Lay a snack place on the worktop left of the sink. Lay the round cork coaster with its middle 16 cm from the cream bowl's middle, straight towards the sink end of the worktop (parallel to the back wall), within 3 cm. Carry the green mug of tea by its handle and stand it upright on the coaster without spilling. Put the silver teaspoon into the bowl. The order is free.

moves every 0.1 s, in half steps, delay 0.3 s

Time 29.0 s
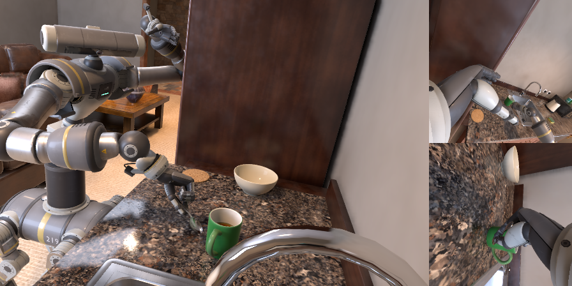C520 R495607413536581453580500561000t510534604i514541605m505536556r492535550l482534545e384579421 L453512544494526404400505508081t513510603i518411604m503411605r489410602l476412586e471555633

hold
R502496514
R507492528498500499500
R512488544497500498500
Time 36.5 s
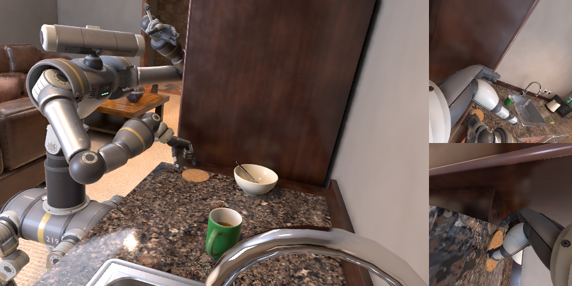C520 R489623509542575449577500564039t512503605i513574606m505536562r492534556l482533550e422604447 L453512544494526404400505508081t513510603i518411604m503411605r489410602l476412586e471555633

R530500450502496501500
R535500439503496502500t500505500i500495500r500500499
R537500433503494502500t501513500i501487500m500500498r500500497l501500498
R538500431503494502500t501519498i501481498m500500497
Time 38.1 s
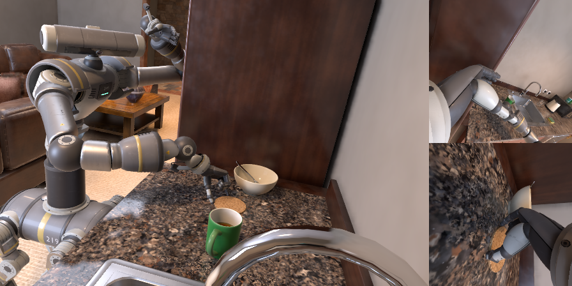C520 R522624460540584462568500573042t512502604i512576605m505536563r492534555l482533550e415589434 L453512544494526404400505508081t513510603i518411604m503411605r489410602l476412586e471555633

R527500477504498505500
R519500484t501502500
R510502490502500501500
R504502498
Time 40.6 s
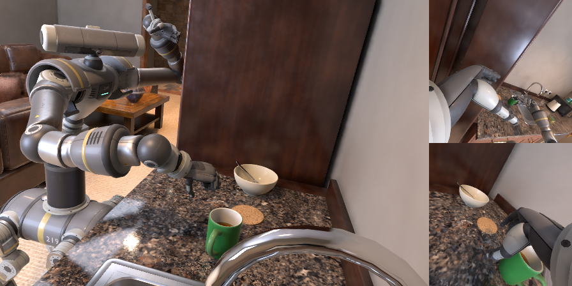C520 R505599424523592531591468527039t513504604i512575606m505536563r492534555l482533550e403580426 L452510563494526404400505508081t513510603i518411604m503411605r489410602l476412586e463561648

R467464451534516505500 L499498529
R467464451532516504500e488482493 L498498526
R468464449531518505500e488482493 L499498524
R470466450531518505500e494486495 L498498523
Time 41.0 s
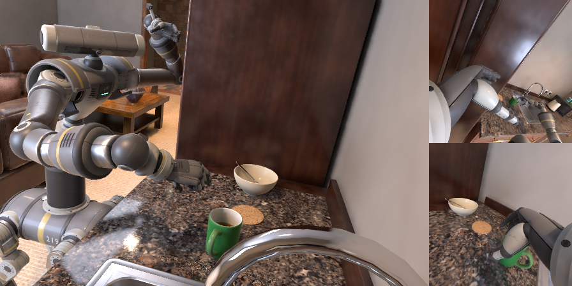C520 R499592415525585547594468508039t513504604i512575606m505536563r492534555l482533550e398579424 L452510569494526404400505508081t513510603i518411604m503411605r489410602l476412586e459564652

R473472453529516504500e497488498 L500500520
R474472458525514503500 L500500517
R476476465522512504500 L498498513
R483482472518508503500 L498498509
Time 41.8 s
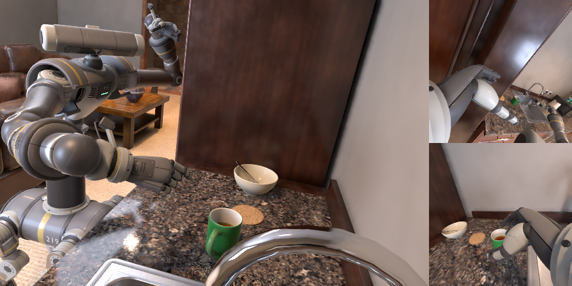C520 R486577395534559573594479473039t513504604i512575606m505536563r492534555l482533550e396573422 L451509578494526404400505508081t513510603i518411604m503411605r489410602l476412586e455567656

hold
hold
R500500500t500499500i501502500m500500503
Rt500494500i503507500m499504518
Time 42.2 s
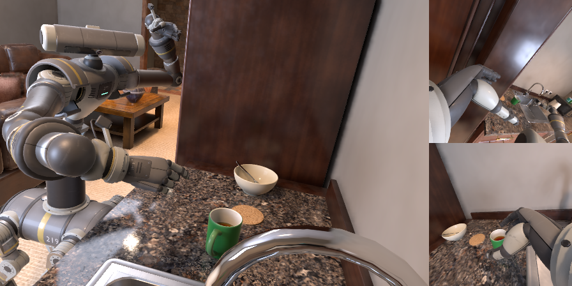C520 R486576394535557574594480471039t513504604i512575606m505536563r492534555l482533550e396572422 L451509578494526404400505508081t513510603i518411604m503411605r489410602l476412586e455567656

Rt500489500i505510500m499523536
Rt500488499i505509499m500544537
Ri503507499m501546522
Rt500496499i503503499m501531505
Rm501514499
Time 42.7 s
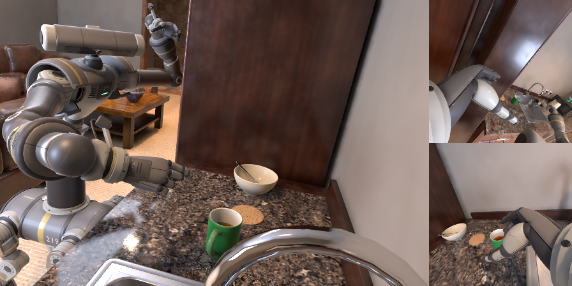C520 R486576394535558574594480471059t513495605i516585606m504548593r492534555l482533550e396572422 L451509578494526404400505508081t513510603i518411604m503411605r489410602l476412586e455567656

hold
Rt500505501i498496501m498493500r500496503l502497503
Rt500519501i498491502m498481500r500497504l501499505
Rt499529501i499487502m498481500r500497505l501500506
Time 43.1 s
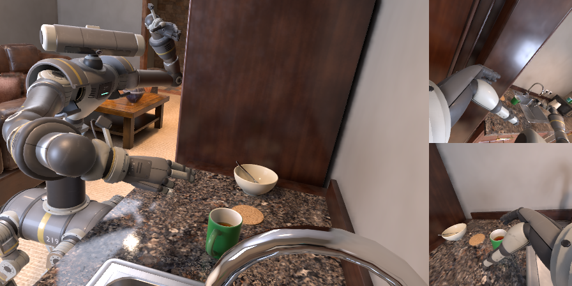C520 R486576394535558574594480471080t513490603i520589604m505588605r492534555l482533550e396572422 L451509578494526404400505508081t513510603i518411604m503411605r489410602l476412586e455567656

Rt500526500i500488502m500485500r500498505l501500506
Ri500490500m500492500r500498505l501499505
Ri499492500r500498505l501499504
Ri500494499r500498505l501499505
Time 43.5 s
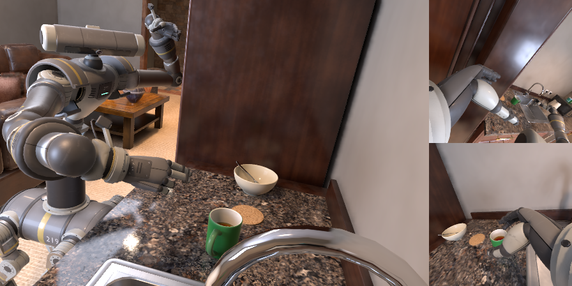C520 R486576394535558574594480471049t512512605i518578607m503570605r492530560l483531556e396572422 L451509578494526404400505508081t513510603i518411604m503411605r489410602l476412586e455567656

Ri500494499r500498505l501499505
Ri500496499r500498505l501500505
Rr500499504l501500505
Rl501500505
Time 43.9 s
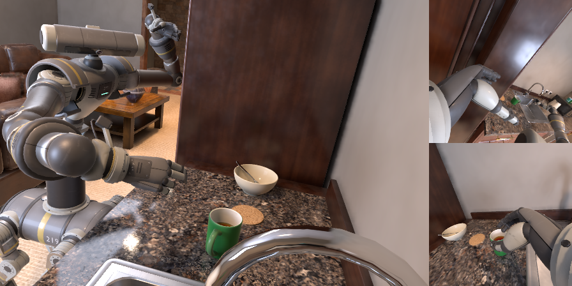C520 R486576394535558574594480471031t513523605i518567606m503565605r492528568l484530562e396572422 L451509578494526404400505508081t513510603i518411604m503411605r489410602l476412586e455567656

Rl500500505
Rl500501505
R500502500l500502505 L501502498
R503516500l501502505e507522498 L507512498e491508516
R507536498500500503500e511552496 L512528497500500503500e479518534
R508556499502500504500e512574491 L517544498502500504500e477526541
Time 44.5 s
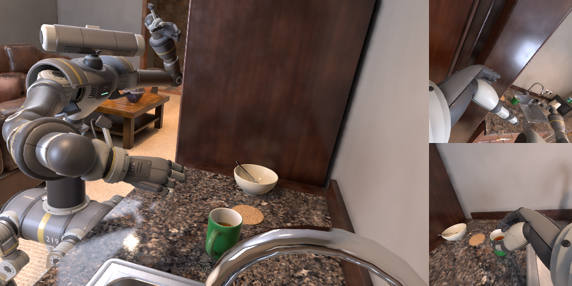C520 R486576394535558574594480471029t513523605i518564606m503565605r492527574l483529571e396572422 L451509578494526404400505508081t513510603i518411604m503411605r489410602l476412586e455567656

R507560498500500503500e506580492 L511554498e474534538
R500550497e502572491 L501548498500500500500e478534533
R497538500500500500500e498562489 L497540500e485530524
R499538502e498560489 L499538502e488530519
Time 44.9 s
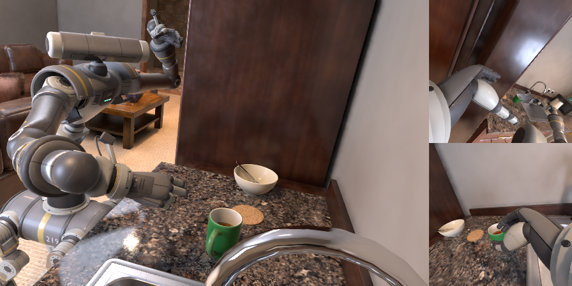C520 R487586394534558574594483471029t513523605i518564606m503565605r492527573l483530575e398582422 L454517577493527404400503508081t513510603i518411604m503411605r489410602l476412586e452571662

R500536500e500560490 L500538500e491528516
R497532500e502560491 L494536501e489530514
R496528502500500497500e500558493 L490534503e490530513
R496526502e502558494 L490532503500500497500e493530510
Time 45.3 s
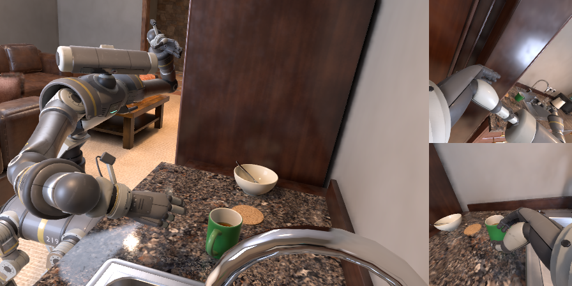C520 R487596394533558574594483471029t513523605i518564606m503565605r492527573l483530575e398597420 L454527577494526404400503507081t513510603i518411604m503411605r489410602l476412586e448578668

R494514501500500497500e508554493 L488522503e453520520
R494498501501498496500e511536498 L488508503500502497500e446508519
Re507512500 L488496503
R497494500
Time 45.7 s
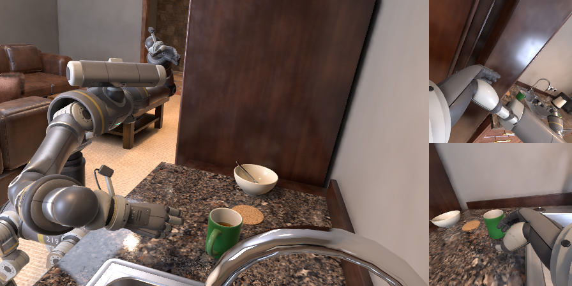C520 R486601394534558574594482471029t513523605i518564606m503565605r492527573l483530575e398610418 L453533578494526404400504507081t513510603i518411604m503411605r489410602l476412586e446585670

L503502500500500500500
hold
hold
R504502495504504501500
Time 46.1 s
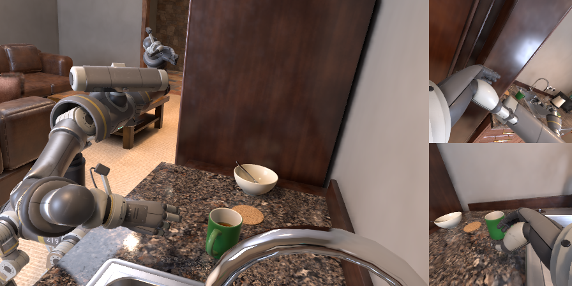C520 R485600394535557574594480472029t513523605i518564606m503565605r492527573l483530575e399615418 L450534578494526404400505508081t513510603i518411604m503411605r489410602l476412586e437585673

R512508487510506503500
R521514478518510503500
R525514473522512504500
R528514469526514505500
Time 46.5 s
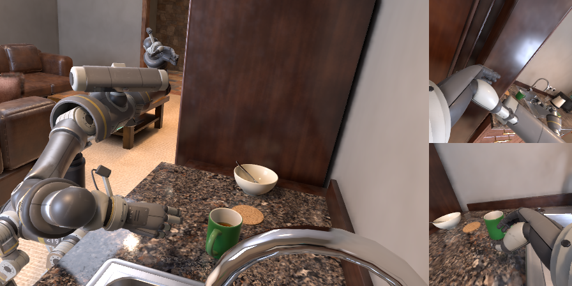C520 R486601393536556575593481470029t513523605i518564606m503565605r492527573l483530575e400615418 L451534578494526404400506508081t513510603i518411604m503411605r489410602l476412586e438585673

R533518465529518504500
R535520463529518504500
R532518467526516505500
R535516476520512503500
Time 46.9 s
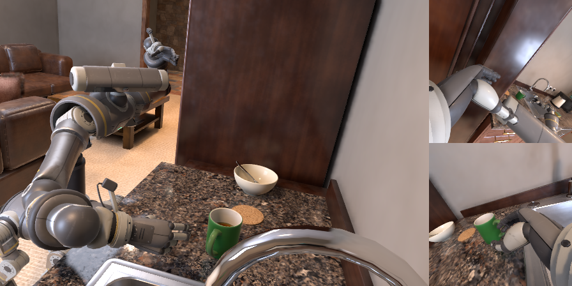C520 R492603387541543580590491458029t513523605i518564606m503565605r492527573l483530575e406615418 L451534578494526404400505508081t513510603i518411604m503411605r489410602l476412586e438585673

R541520485515508504500
R540520493509504502500
R531514498
R517508500
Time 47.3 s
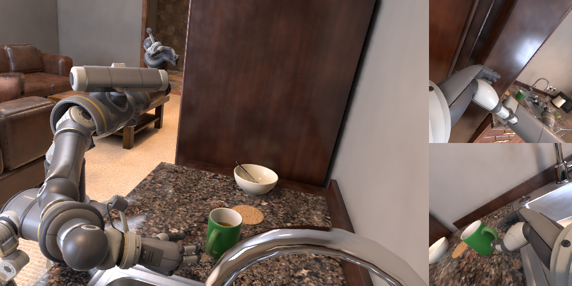C520 R500607381549529582586501448029t513523605i518564606m503565605r492527573l483530575e414613420 L451534578494526404400505508081t513510603i518411604m503411605r489410602l476412586e438585673

hold
hold
hold
hold
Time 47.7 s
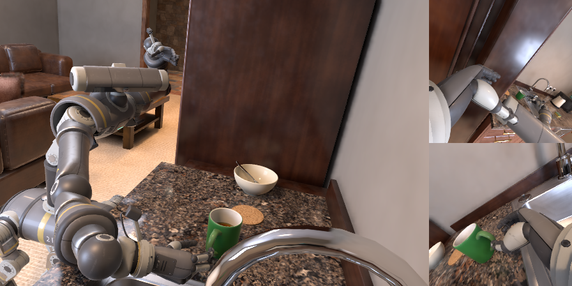C520 R506609381550527582585503448029t513523605i518564606m503565605r492527573l483530575e422610421 L451534578494526404400505508081t513510603i518411604m503411605r489410602l476412586e438585673

R500500500e488494496
Re483486492
hold
Re486486495
hold
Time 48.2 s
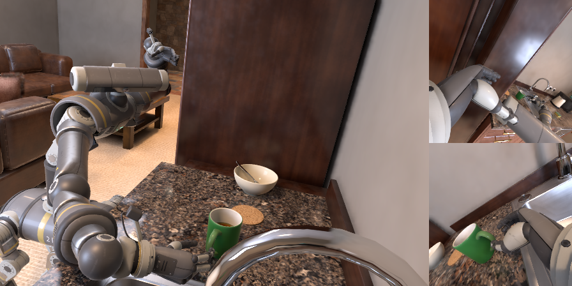C520 R506609381550527582585503447029t513523605i518564606m503565605r492527573l483530575e421610421 L451534578494526404400505508081t513510603i518411604m503411605r489410602l476412586e438585673

Re485486494
Re486482495
hold
Re491486498
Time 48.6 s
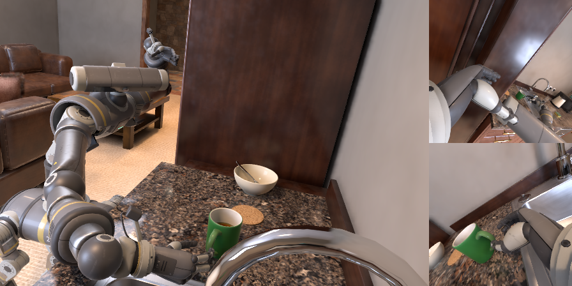C520 R506609381550527582585503447029t513523605i518564606m503565605r492527573l483530575e419607419 L451534578494526404400505508081t513510603i518411604m503411605r489410602l476412586e439585673

Re491480496
hold
hold
hold
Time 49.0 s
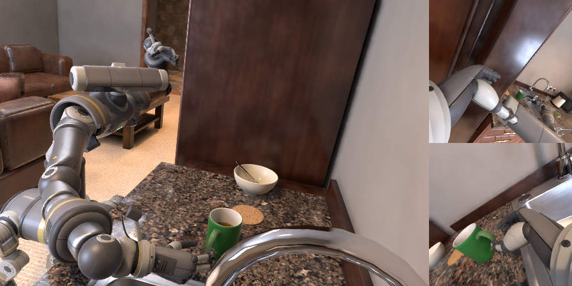C520 R506609381550527582585503447029t513523605i518564606m503565605r492527573l483530575e416604418 L451534578494526404400505508081t513510603i518411604m503411605r489410602l476412586e439585673

hold
hold
R510504517500502500500
R520508537500504500500
R523510542
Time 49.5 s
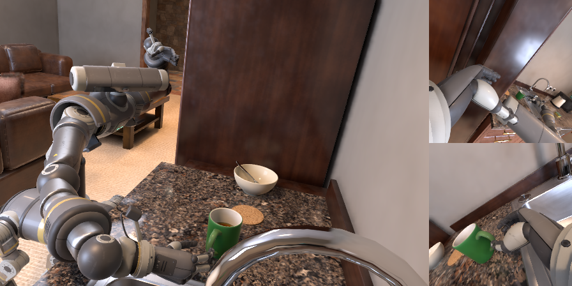C520 R506609380550527582585503447029t513523605i518564606m503565605r492527573l483530575e416602418 L451534578494526404400505508081t513510603i518411604m503411605r489410602l476412586e439585673

R523510539500502500500
R521510533
R513508522
R506504512
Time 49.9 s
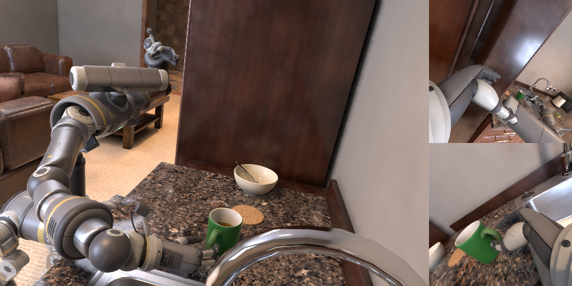C520 R509611387551527581584503446029t513523605i518564606m503565605r492527573l483530575e410604417 L451534578494526404400505508081t513510603i518411604m503411605r489410602l476412586e439585673

hold
hold
Rt500507500i500495500m500494500r500499500
Ri501491501m499491502
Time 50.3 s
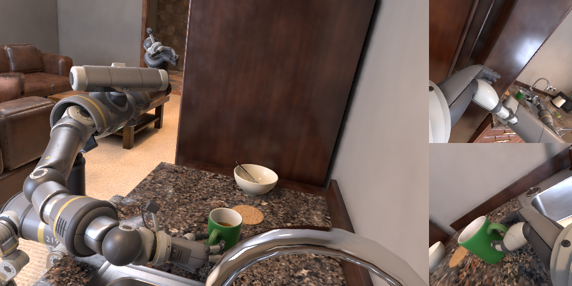C520 R512612392552527581584503445029t513523605i518564606m503565605r492527573l483530575e408606417 L451534578494526404400505508081t513510603i518411604m503411605r489410602l476412586e439585673

Ri500482495m500483493
Ri500482495m501483493
Ri499483493m501484491
Ri499484491m501486490
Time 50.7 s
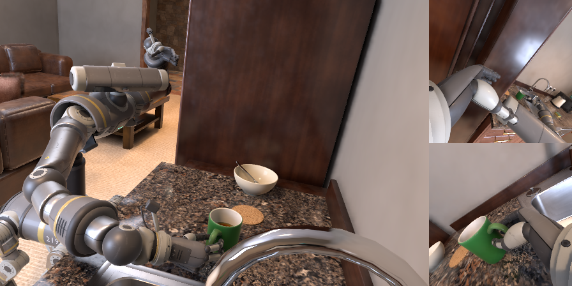C520 R512612392552527581584503445016t513528605i518557606m503558606r492526573l483530575e408606417 L451534578494526404400505508081t513510603i518411604m503411605r489410602l476412586e439585673

Ri498485490m501488489r500501500
Ri499485489m501491490r500502502
Ri498486488m500490487r500504505
Ri497487488m499490487r499507509
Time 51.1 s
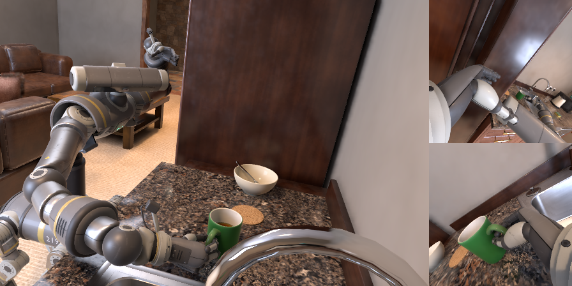C520 R512613392552527581584503445000t513529605i517538598m504537594r493524571l483530575e408606417 L451534578494526404400505508081t513510603i518411604m503411605r489410602l476412586e439585673

Ri497488487m499490486r499508512
R500498500i498488487m499490486
Ri500489488m500490486r499508513
Ri501489488m502491486
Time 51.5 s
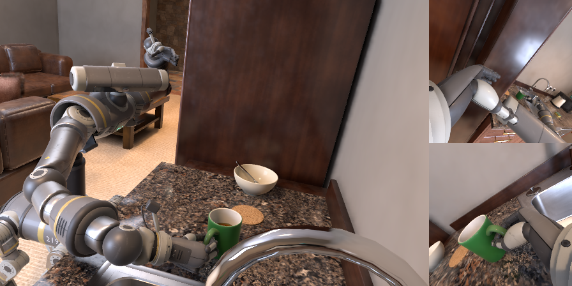C520 R512613392552528581584504446000t512526606i517531593m504532588r493524569l483530575e408606417 L451534578494526404400505508081t513510603i518411604m503411605r489410602l476412586e439585673

Ri502490489m503491487r498509513
Ri502491489m504491487
Rr498509513
Ri499491489
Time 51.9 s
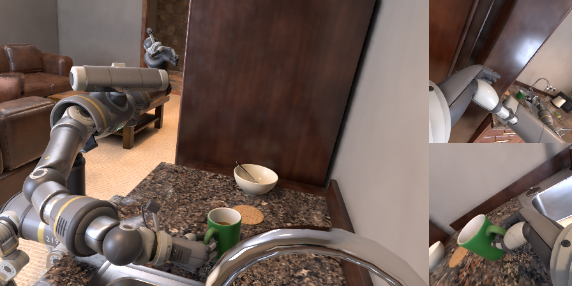C520 R512613392552528581584503445000t513524606i517529591m504531588r493524570l483530575e408606417 L451534578494526404400505508081t513510603i518411604m503411605r489410602l476412586e439585673

Ri497492489m500491486
Rm498491486r500509513
Ri496493490m498491487
Ri497493490m497492487r501509513
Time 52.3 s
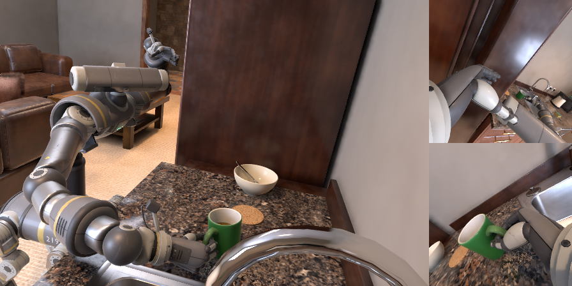C520 R512613392552528581584503445000t513523606i517529589m505531588r491523570l483531575e408606417 L451534578494526404400505508081t513510603i518411604m503411605r489410602l476412586e439585673

Ri498493489
R500494500i501492489m500492487
R500488500m502492487r498509513
R500480500i502492489m503492487r497509513
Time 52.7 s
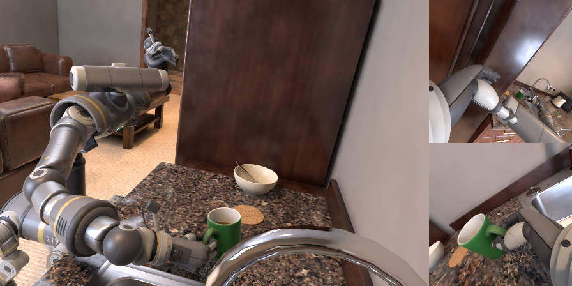C520 R512613392552528581584503445000t512524606i515529587m504531588r493524570l483530575e408606417 L451534578494526404400505508081t513510603i518411604m503411605r489410602l476412586e439585673

R498476499i503491489m504492487
R497476500m504492488
R499478502i501491490m503492488r497509513
R500480500i498490490m501492488
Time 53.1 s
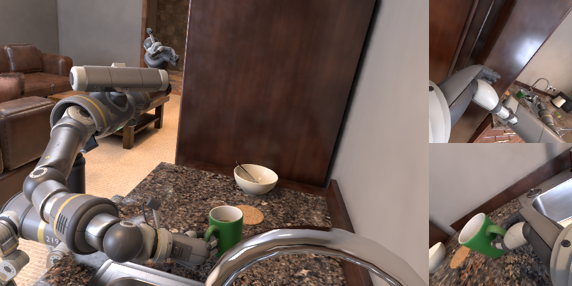C520 R513610392552528581584503445000t513524606i517529586m505531588r494524570l484530575e408605416 L451534578494526404400505508081t513510603i518411604m503411605r489410602l476412586e439585673

R500484500i497491490m498492488r498509513
Ri496491490
Ri495493491m497494490r502509513
Ri497494491m498496491
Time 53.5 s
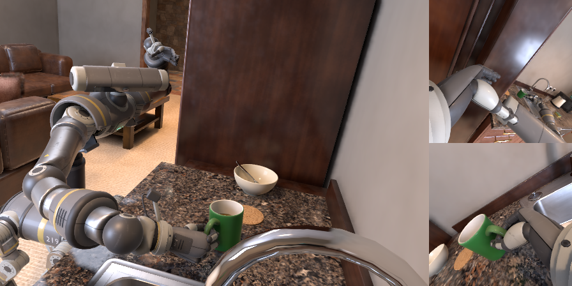C520 R512606392552528581584503445000t514524606i517528586m506530587r490523570l483531575e408603416 L451534578494526404400505508081t513510603i518411604m503411605r489410602l476412586e439585673

Ri499494492m499497492r502509513
Ri502494492m501497493
Rm502496492r500509513
Ri502493490m502495491r499509513
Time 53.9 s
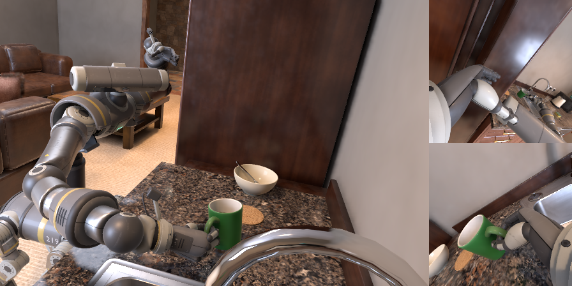C520 R512606392552528581584503445000t512524606i515528586m503530588r492524570l483531576e408603416 L451534578494526404400505508081t513510603i518411604m503411605r489410602l476412586e439585673

Ri503492490m503495491
Ri502490488m503493489
Ri500490489m503492488r496509513
Ri497490489m501490486
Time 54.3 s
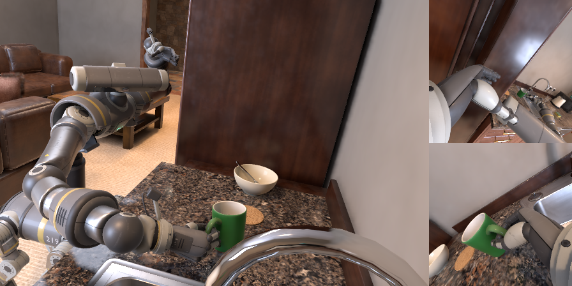C520 R512606392552528581584503445000t513525606i517530587m505532588r495525571l484531575e408603416 L451534578494526404400505508081t513510603i518411604m503411605r489410602l476412586e439585673

Ri497490490m498490486
Ri496491490m498491486
Ri496491490m497492487r502510513
Ri497491491m498493488
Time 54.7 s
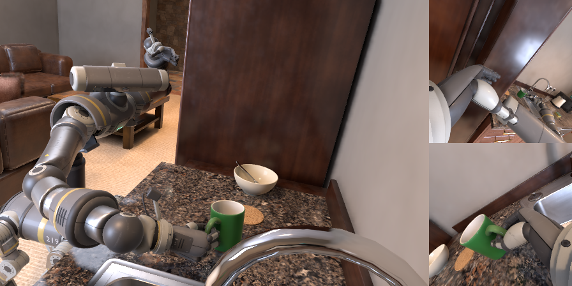C520 R512606392552528581584503445000t513524606i517529586m505530587r490524570l483531576e408603416 L451534578494526404400505508081t513510603i518411604m503411605r489410602l476412586e439585673

Ri499492491m499494489
Ri502492491m502494489
Ri502493491m503494490
Ri503494491m503495490
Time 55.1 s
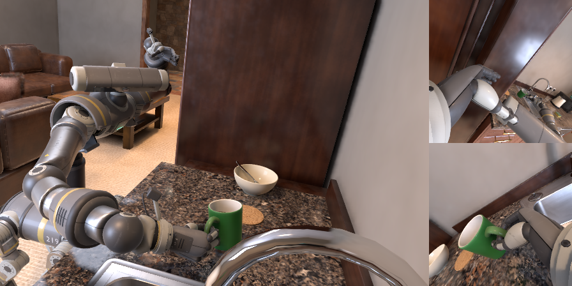C520 R512606392552528581584503445000t512525606i515527586m503530587r492524570l483531575e408603416 L451534578494526404400505508081t513510603i518411604m503411605r489410602l476412586e439585673

Rm504495490r499509513
Ri501493490m503494490
Ri499492490m501493489
Ri497491489m499493489
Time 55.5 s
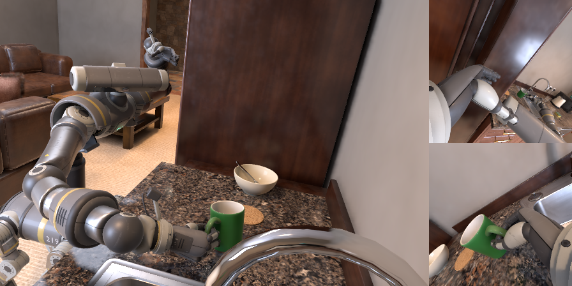C520 R512606392552528581584503445000t513525606i517529587m505531587r493524570l483531575e408603416 L451534578494526404400505508081t513510603i518411604m503411605r489410602l476412586e439585673

Ri497491489m498492488r498509513
Ri496491490m497492488
Rm497492488r498509513
Ri497491491m498492487
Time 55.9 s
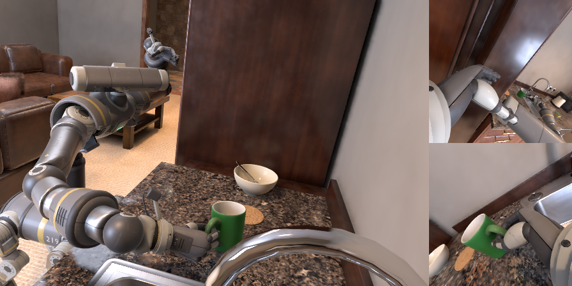C520 R512606392552528581584503445000t512525606i516529586m505531587r494524570l483530575e408603416 L451534578494526404400505508081t513510603i518411604m503411605r489410602l476412586e439585673

Ri500490491m501492487r498509513
Ri501491492m503492488r498509513
Ri502491491
Ri503492491m504493488
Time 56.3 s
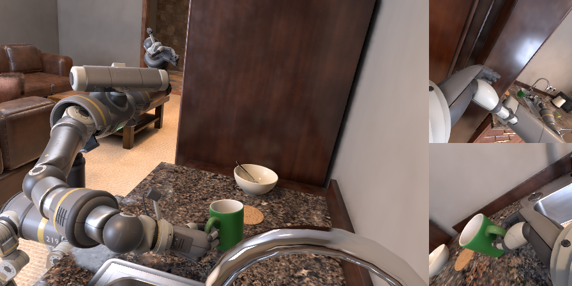C520 R512606392552528581584503445000t511524606i515528586m503531587r493524571l483531575e408603416 L451534578494526404400505508081t513510603i518411604m503411605r489410602l476412586e439585673

Ri503493490
Ri501493490m503494489r501510513
Ri498494490m500494489r501509513
Rm498494490
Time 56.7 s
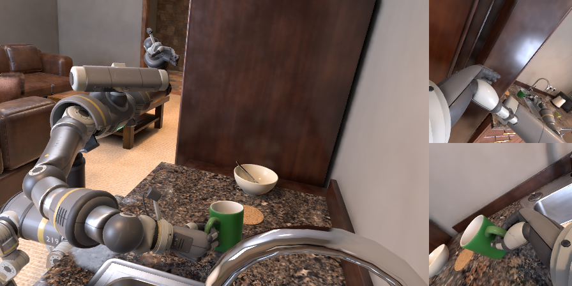C520 R512606392552528581584503445000t513524606i517528587m505530587r491523570l483531576e408603416 L451534578494526404400505508081t513510603i518411604m503411605r489410602l476412586e439585673

Ri497493490r500509513
Ri496493490m497495490
Ri496492491
Ri497491491m499494490r496509513
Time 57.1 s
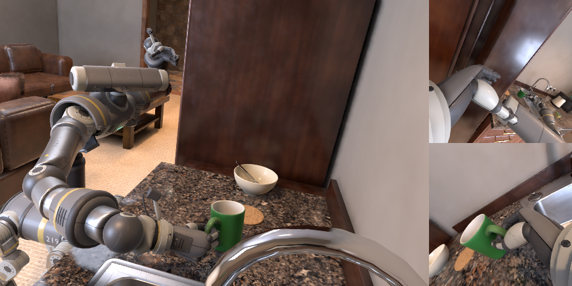C520 R512606392552528581584503445000t512525606i516529586m504530587r493524570l483530575e408603416 L451534578494526404400505508081t513510603i518411604m503411605r489410602l476412586e439585673

Ri500490492m502493489r495509512
Ri501490492m502492488
Ri502491491m503491487
Ri503491490m504491487r499508512
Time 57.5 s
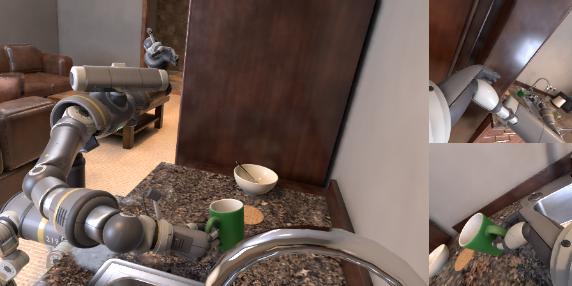C520 R512606392552528581584503445000t511525606i515528586m504532588r494526572l484531575e408603416 L451534578494526404400505508081t513510603i518411604m503411605r489410602l476412586e439585673

Ri503491488m504491486r500508512
Ri501492489r501509513
Ri498492489m501493488r502509513
Ri497493489m498494489r501509513
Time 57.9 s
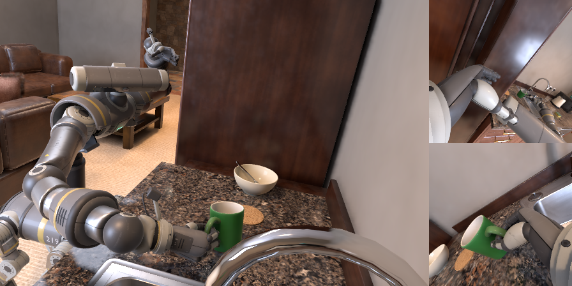C520 R512606392552528581584503445000t513523606i517528587m505530587r490524570l483531575e408603416 L451534578494526404400505508081t513510603i518411604m503411605r489410602l476412586e439585673

Ri497493490m498495490r500509513
Ri496494490m497496491
Ri497494491m498496492r498509513
Ri498493491m499496491
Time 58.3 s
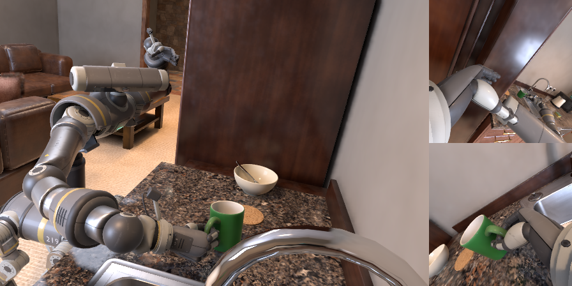C520 R512606392552528581584503445000t512525606i516528586m505530586r493524569l483530575e408603416 L451534578494526404400505508081t513510603i518411604m503411605r489410602l476412586e439585673

Ri501493492m501495491r497509512
Ri501492492m502494490r498508511
Ri502492493m503493489r499507511
Ri503491493m504493489r500506510
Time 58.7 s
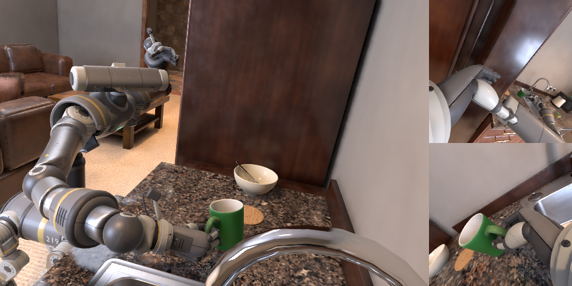C520 R512606392552528581584503445000t512526605i515528586m504532588r493526571l483531575e408603416 L451534578494526404400505508081t513510603i518411604m503411605r489410602l476412586e439585673

Ri502490492m504492488
Ri500490490m503492487
Ri498490488m500492487r499509513
Ri497491488m498493488r499509513
